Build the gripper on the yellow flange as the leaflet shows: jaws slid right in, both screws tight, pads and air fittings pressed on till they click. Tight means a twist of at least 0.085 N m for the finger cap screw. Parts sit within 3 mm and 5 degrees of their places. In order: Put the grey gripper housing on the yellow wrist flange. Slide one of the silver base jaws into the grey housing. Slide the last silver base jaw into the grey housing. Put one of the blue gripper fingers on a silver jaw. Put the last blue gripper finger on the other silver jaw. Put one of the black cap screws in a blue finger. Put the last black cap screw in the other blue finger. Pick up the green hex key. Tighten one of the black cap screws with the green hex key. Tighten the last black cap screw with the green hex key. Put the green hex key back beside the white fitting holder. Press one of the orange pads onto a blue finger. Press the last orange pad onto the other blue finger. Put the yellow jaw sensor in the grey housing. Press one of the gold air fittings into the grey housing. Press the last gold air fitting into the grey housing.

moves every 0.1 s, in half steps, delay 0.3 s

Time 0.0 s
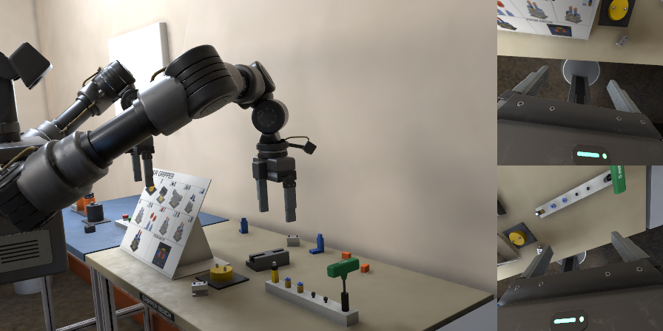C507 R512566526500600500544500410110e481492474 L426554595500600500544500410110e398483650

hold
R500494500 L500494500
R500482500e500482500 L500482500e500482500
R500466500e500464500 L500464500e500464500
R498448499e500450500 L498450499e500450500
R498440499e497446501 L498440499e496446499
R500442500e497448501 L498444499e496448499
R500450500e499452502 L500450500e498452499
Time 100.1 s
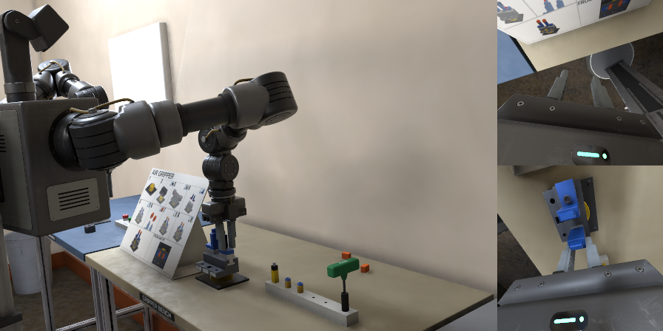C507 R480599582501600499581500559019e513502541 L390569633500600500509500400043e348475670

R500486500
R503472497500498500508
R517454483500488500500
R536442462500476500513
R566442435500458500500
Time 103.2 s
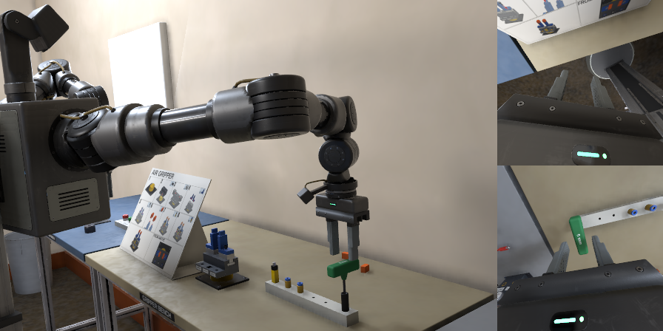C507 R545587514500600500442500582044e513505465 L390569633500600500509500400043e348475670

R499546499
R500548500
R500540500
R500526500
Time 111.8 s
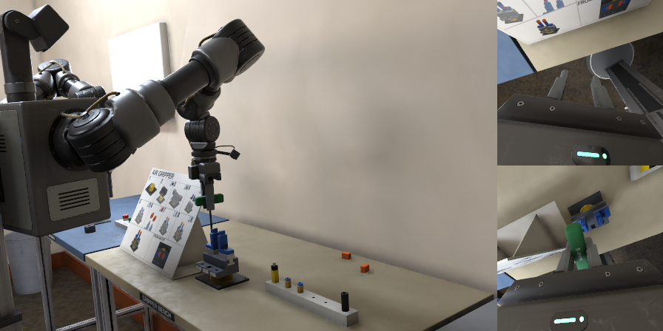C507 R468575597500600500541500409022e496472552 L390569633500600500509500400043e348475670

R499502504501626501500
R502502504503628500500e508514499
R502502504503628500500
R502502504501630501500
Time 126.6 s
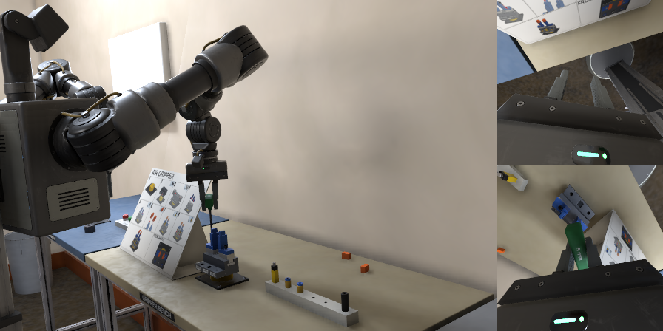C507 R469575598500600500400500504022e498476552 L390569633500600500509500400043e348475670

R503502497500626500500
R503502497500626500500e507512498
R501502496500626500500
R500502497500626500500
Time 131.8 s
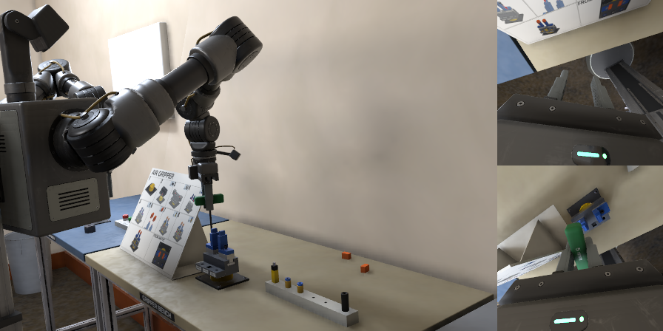C507 R468575597500600500528500404022e495470552 L390569633500600500509500400043e348475670

R500502503500546500500
R502502504500590500500e503508503
R502502504500622500500
R502502504501626501500
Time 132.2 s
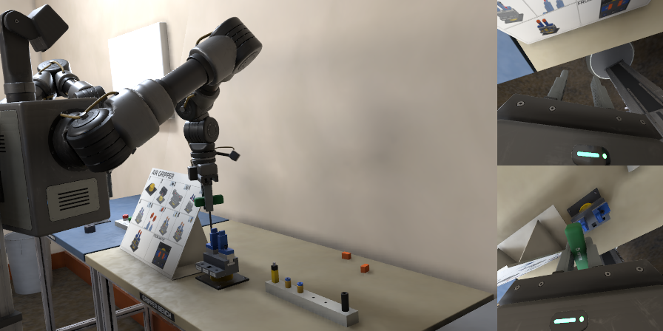C507 R468575597500600501528500404022e495470552 L390569633500600500509500400043e348475670

R503502503501626501500e510514498
R503502503501626501500
R503502503500626500500
R503502503500626500500
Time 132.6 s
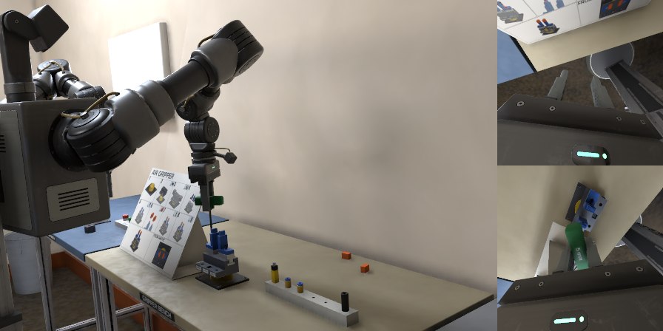C507 R468575597500600500463500407022e496473553 L390569633500600500509500400043e348475670

R504502501500626500500e508514499
R504502501501626499500
R504502498501626499500
R504502498500626500500e510514495
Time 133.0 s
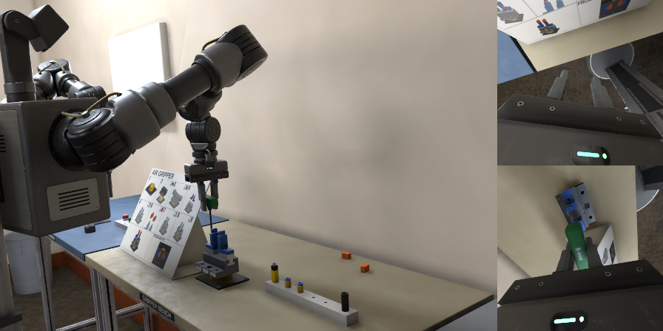C507 R469575598500600500407500464022e498475552 L390569633500600500509500400043e348475670

R504502498501628501500
R504502498500628500500
R503502497500626500500e507512498
R503502497500626500500
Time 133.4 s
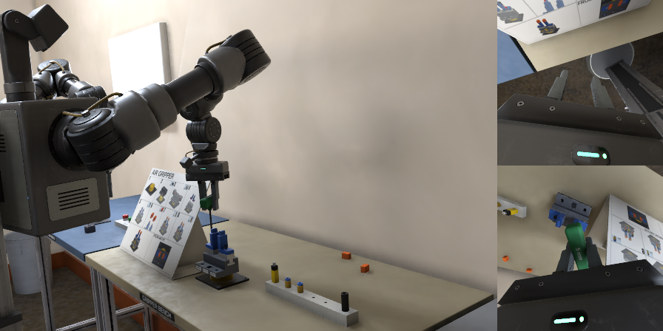C507 R470575598500600500410500544022e500478552 L390569633500600500509500400043e349475670

R501502496501626499500
R500502497501626499500
R498502496500626500500e506510500
R498502496500626500500
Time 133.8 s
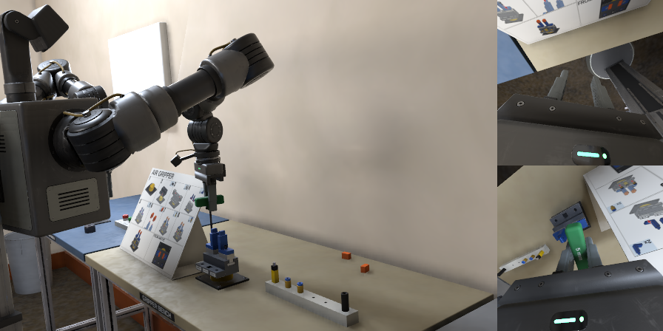C507 R470575597500600500471500596022e501480551 L390569633500600500509500400043e348475670

R497502497500626500500
R497502497500626500500
R496502499500624500500e504512501
R497502500501626501500
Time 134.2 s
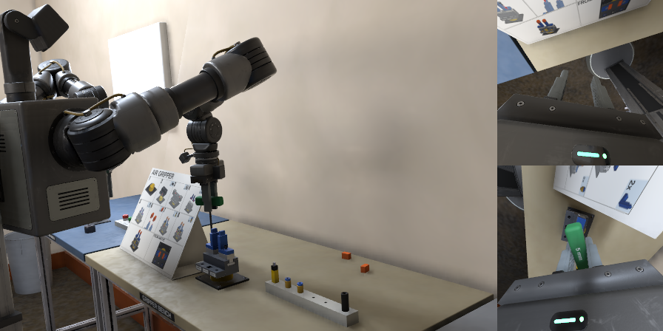C507 R470575596500600500551500586022e503482550 L390569633500600500509500400043e349474670

R497502500501626501500e501508501
R497502500501618501500
R497502500500580500500
R499502501500538500500
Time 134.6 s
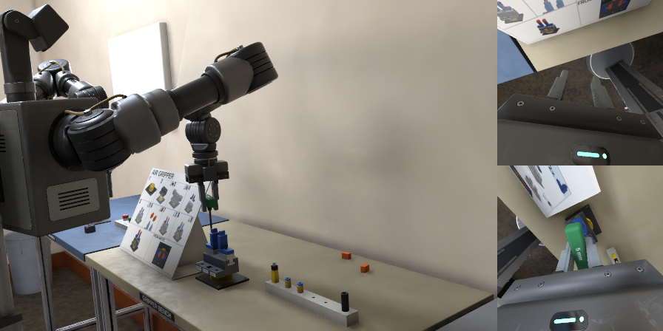C507 R469575596500600500598500521022e504485551 L390569633500600500509500400043e349475670

hold
hold
hold
R500490500500490500500e493478496
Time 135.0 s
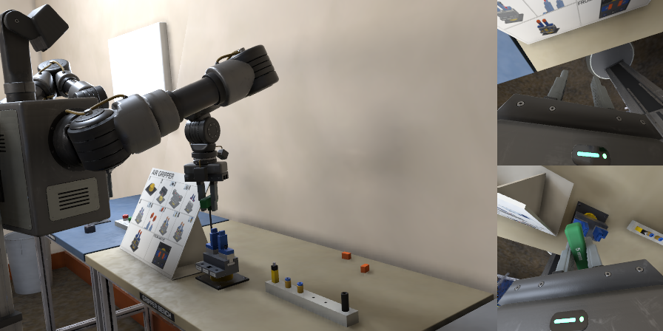C507 R469575596500600500594500466022e504486551 L390569633500600500509500400043e349475670

R500478500500476500500e488460492
R501476501501438499500e487456491
R501486499501400499500e493472493
R504498498500374500500e494484498
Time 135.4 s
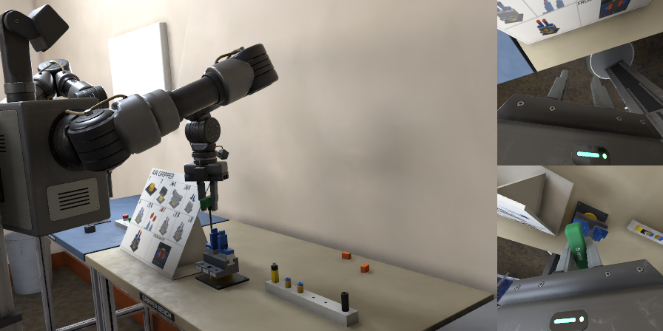C507 R469575596500600500595500468022e504485551 L390570633500600500509500400043e349475670

R504500501500368500500
R506500502500368500500
R503500503500366500500
R501498501499368499500
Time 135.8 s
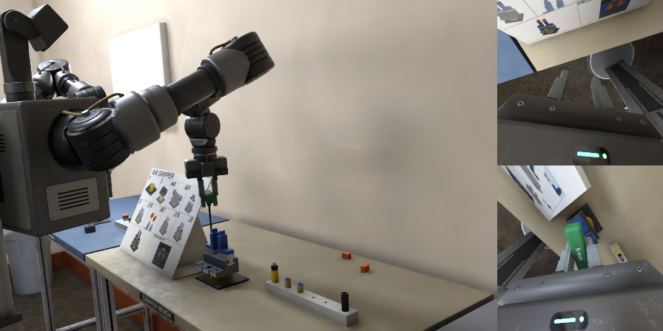C507 R469572596500600500595500531022e502479550 L390569633500600500509500400043e349475670

R500498503500368497500
R502498504501368499500
R502500504500366500500e492486501
R500500503500366500500
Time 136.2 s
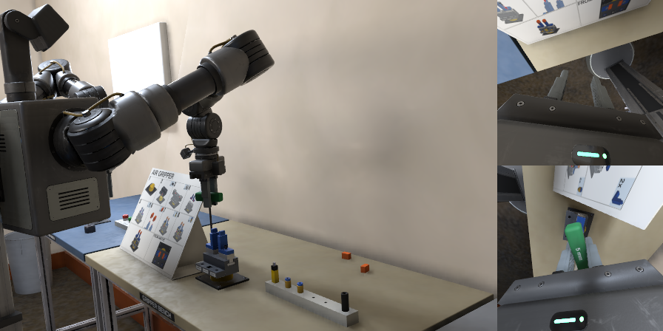C507 R470572597500600500537500593022e501478550 L390569633500600500509500400043e349475670

R497500503500366500500
R496498504500368500500
R496500504500366500500e488484505
R497500503501368499500
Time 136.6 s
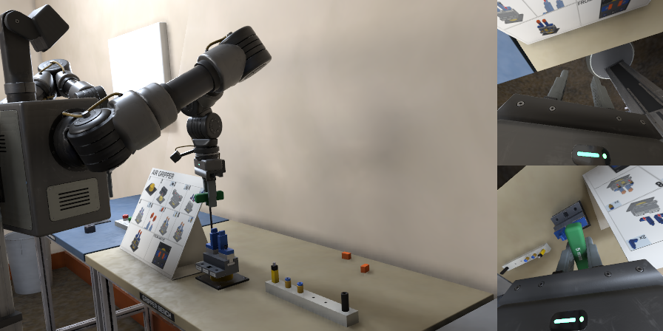C507 R470573597500600500453500588022e500476550 L390569633500600500509500400043e348475670

R496500502501368499500
R496498499500366500500
R496498499499368499500e488484505
R497500497499368499500
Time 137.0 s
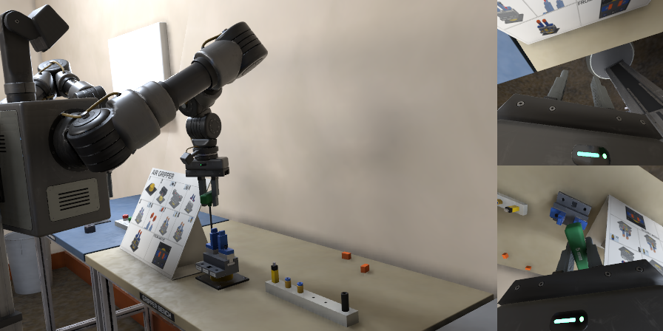C507 R470573598500600501402500521022e498473551 L390569633500600500509500400043e348475670

R496500499500366500500
R497500497500366500500e489484501
R497498497500368500500
R498498496500366500500
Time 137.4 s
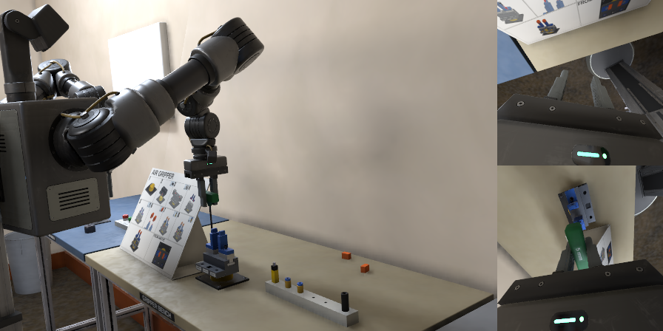C507 R469573598501600500420501439022e496471552 L390569633500600500509500400043e348475670

R497500495500374500500
R501504496500406500500
R500510497500448500500
R500514500500480500500
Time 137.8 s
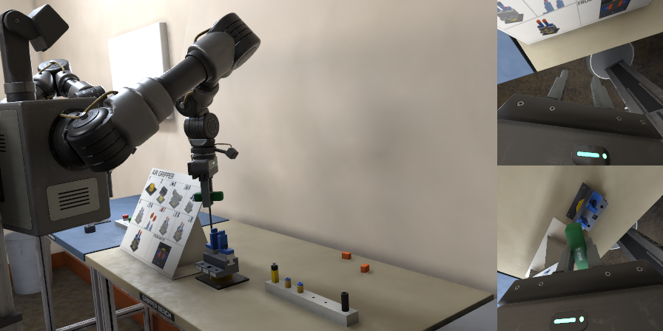C507 R468572597500600501495501400022e494468552 L390569633500600500509500400043e349475670

R500518500
R500512500
R500506500500500500500
hold
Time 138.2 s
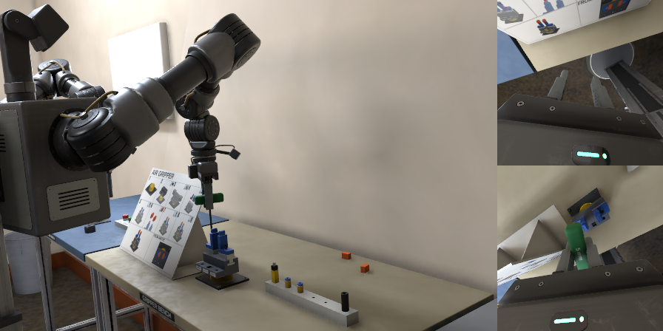C507 R468574597500600501528501404022e494468552 L390569633500600500509500400043e349475670

hold
R500502503500546500500
R500502503500592500500
R502502504500622500500
R502502504500626500500
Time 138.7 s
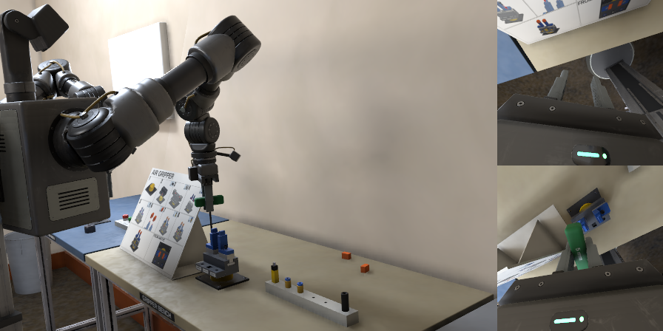C507 R468575597500600500529500404022e494469553 L390569633500600500509500400043e349475670

R503502503501628501500
R503502503503628500500e511516496
R504502501501626499500
R504502501500626500500e506510500
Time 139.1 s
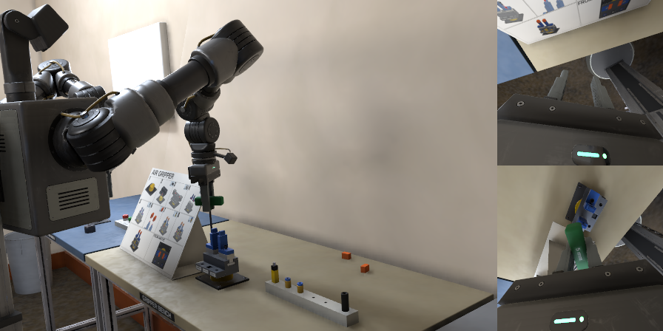C507 R468575597500600500463500407022e496472553 L390569633500600500509500400043e349475670

R504502501500628500500
R506502500500626500500
R506502500500628500500
R504502498500628500500e510512495
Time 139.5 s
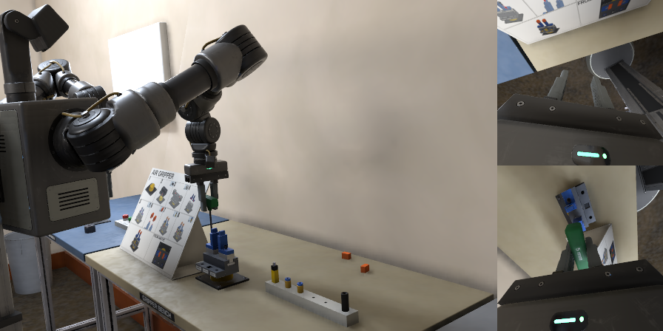C507 R469576598500600500407500464022e498475552 L390569633500600500509500400043e348475670

R504502498500626500500
R503502497501626499500
R503502497501626499500
R501502496500626500500e508510497
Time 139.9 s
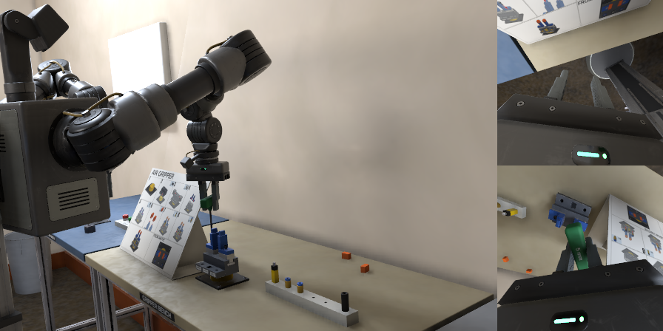C507 R470576598500600500410500544022e500478552 L390569633500600500509500400043e349475670

R501502496500626500500
R501502496500628500500
R501502496500626500500e508514497
R500502497500626500500
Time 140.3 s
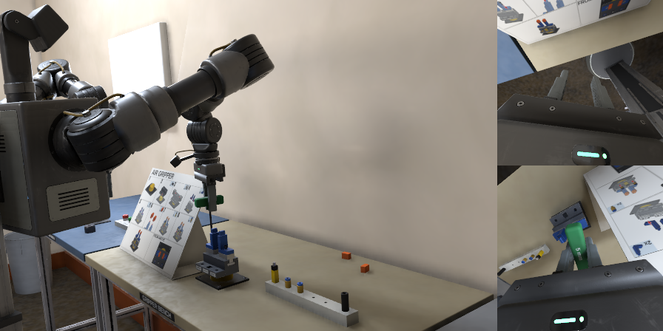C507 R470576597500600500471500596022e502480551 L390569633500600500509500400043e348475670

R498502496500626500500
R497502497500626500500e503508500
R497502497500626500500
R497502497500628500500
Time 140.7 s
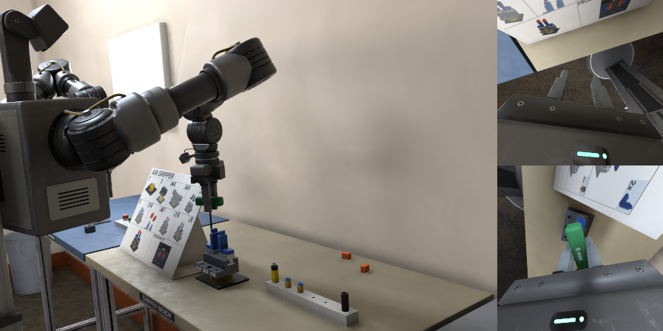C507 R470576596500600500551500586022e503482550 L390569633500600500509500400043e349475670

R496502499500628500500
R497502500501620501500e504512501
R500500500500492500500
hold
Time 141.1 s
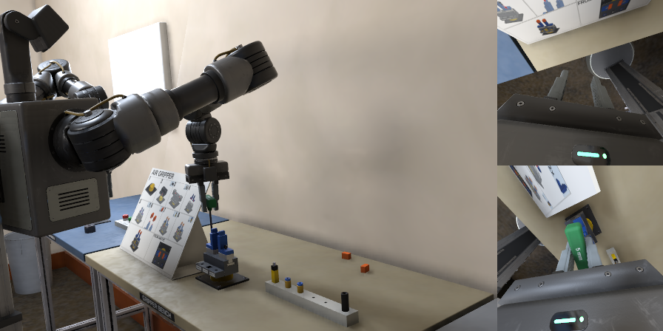C507 R469576596501600500598499522022e503484551 L390569633500600500509500400043e348475670

hold
hold
hold
R501494499
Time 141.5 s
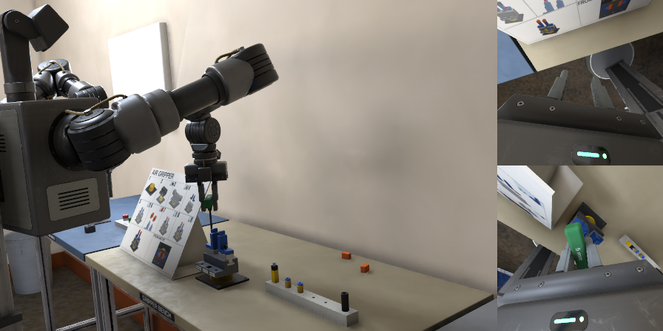C507 R469576596500600500600500502022e504485551 L390569633500600500509500400043e349475670

R501488499e493478496
R500478500e487462494
R499468499500498500500e485460492
R499448499500490500500e489458482
R503432497500476500500e490452475
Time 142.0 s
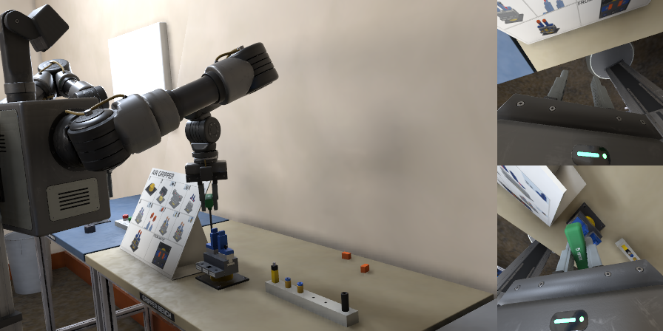C507 R469575596500600500600500505022e504484550 L390569633500600500509500400043e349475670

R508426491500446500500e489446467
R512428487500418500500e491448462
R515444484500396500500e492458464
R515458484499388499500e494466468
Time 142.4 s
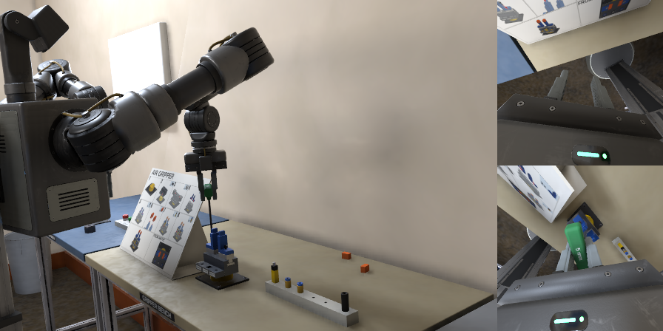C507 R469566596501600500599499512022e501475547 L390569633500600500509500400043e348475670

R515474484499386499500e498478472
R515482484499384499500e501482474
R515488484499384501500e503486476
R516492482500384500500e501488477
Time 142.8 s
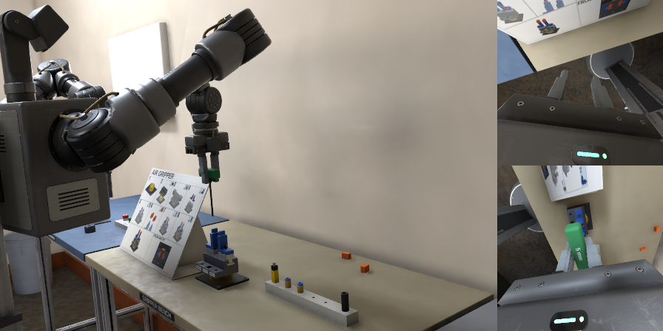C507 R472555593500600501575499567022e500467540 L390569633500600500509500400043e348475670

R516496482500384500500e504492477
R516502482500386500500e504494480
R515508484499384499500e506498484
R515518484500384500500e512512487
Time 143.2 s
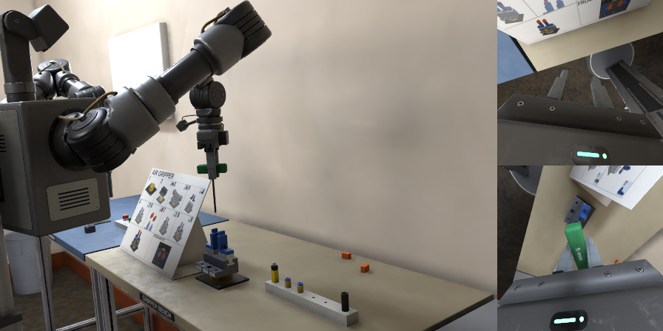C507 R475552590500600500508500600022e500464536 L390569633500600500509500400043e348475670

R515536484500388500500
R515552484500398500500
R511564488500426500500
R505564494500456500500
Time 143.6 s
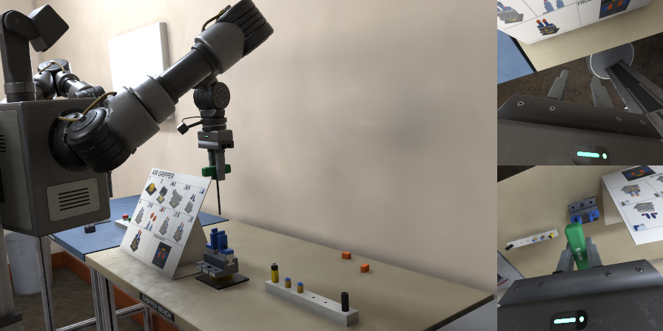C507 R478554587500600500438500579022e501464533 L390569633500600500509500400043e348475670

R501552499500482500500
R499534499
R499518499
R499510499
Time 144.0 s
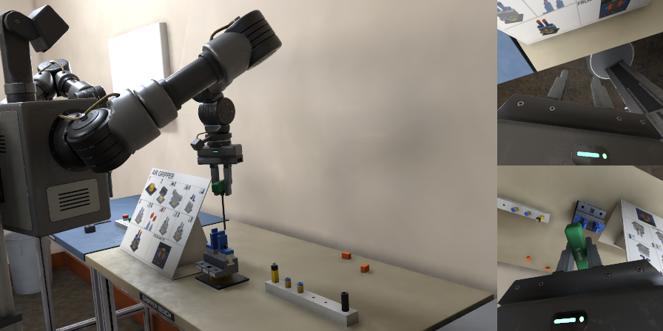C507 R480565584500600500407500537022e505471534 L390569633500600500509500400043e348475670

R500506500
hold
hold
hold
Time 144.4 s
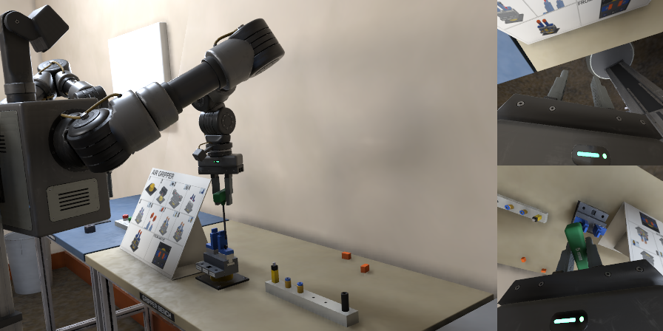C507 R480570584500600500406500535022e506474535 L390569633500600500509500400043e348475670

hold
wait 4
R499500499500468500500
R499502499500436500500e497494500
R497502497500406500500
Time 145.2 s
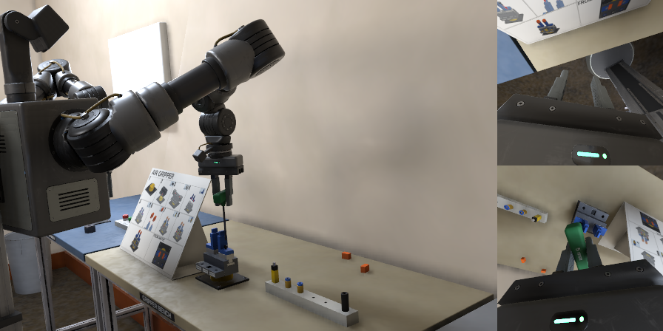C507 R480570584500600500406500535022e507475535 L390569633500600500509500400043e348475670

R497502497500394500500
R496504496500388500500e496494502
R497504497500386500500
R497504497500386500500
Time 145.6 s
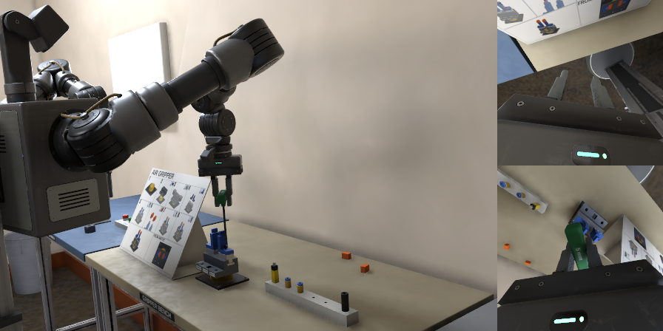C507 R480570584500600500400500501022e506474535 L390569633500600500509500400043e348475670

R496504499500386500500
R497504497500386500500e497494503
R497504497500388500500
R497502497500396500500
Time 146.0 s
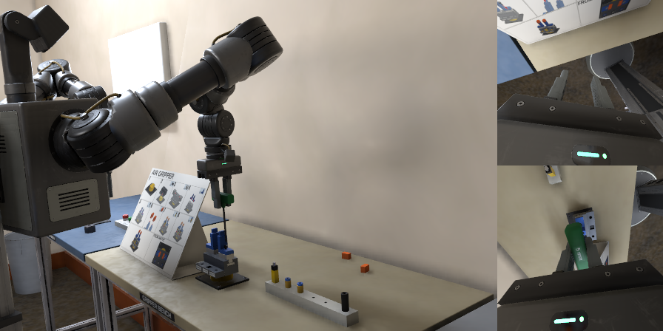C507 R479571584500600500425500434022e506473536 L390569633500600500509500400043e348475670

R496504499500410500500
R499504499500444500500
R499506499
R499506499500494500500
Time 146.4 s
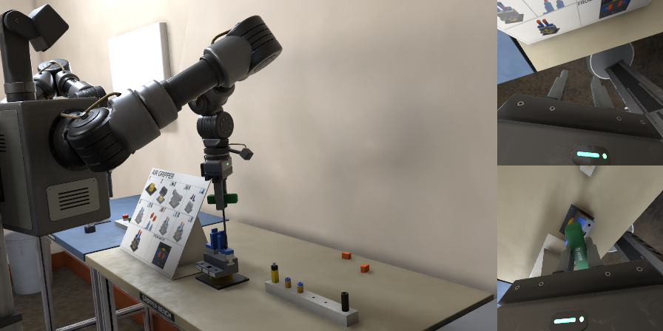C507 R478572583500600500488500401022e505473536 L390569633500600500509500400043e349475670

R500506500
R500508500e497500503
R500510500
hold
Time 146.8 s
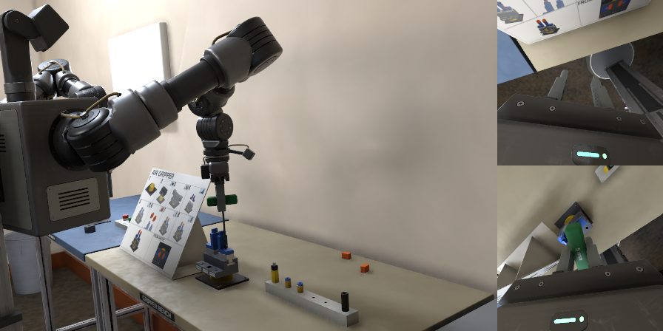C507 R478573583500600500513500401022e505473537 L390569633500600500509500400043e349475670

hold
hold
R501500501500550500500
R500502503500598500500
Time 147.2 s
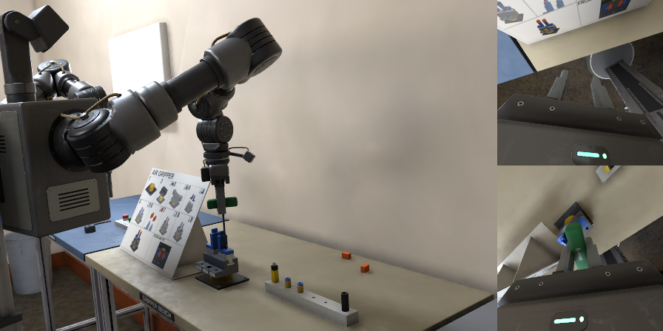C507 R478575583500600500513500401022e505474537 L390569633500600500509500400043e348475670

R502502504500632500500e503508503
R502502504500634500500
R503502503500634500500
R503502503500636500500e506508500
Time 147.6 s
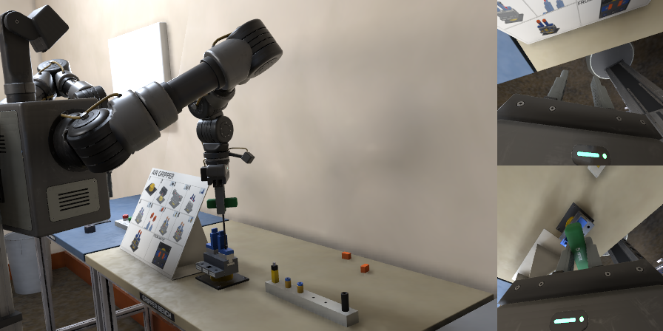C507 R478575583500600500484500401022e506475537 L390569633500600500509500400043e348475670

R504502501500636500500
R504502501500634500500
R506502500500636500500e505508497
R506502500500636500500
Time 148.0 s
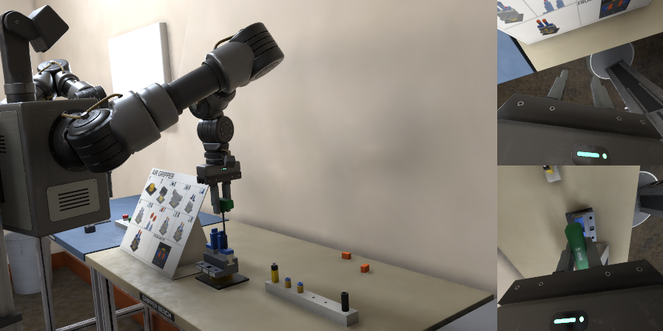C507 R478575584500600500414500449022e506476538 L390569633500600500509500400043e348475670

R505502497501636499500
R504502496501634499500e504508496
R504502496500634500500
R503502497500636500500
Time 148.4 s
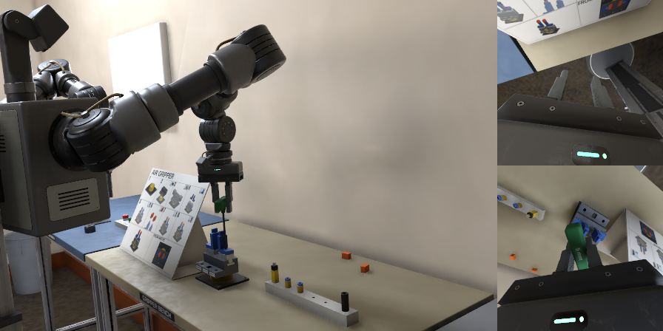C507 R479575584499600500406500534022e507477537 L390569633500600500509500400043e348475670

R501502496499634499500e503506500
R501502496499636499500
R500502494500636500500
R500502494500636500500e504506498
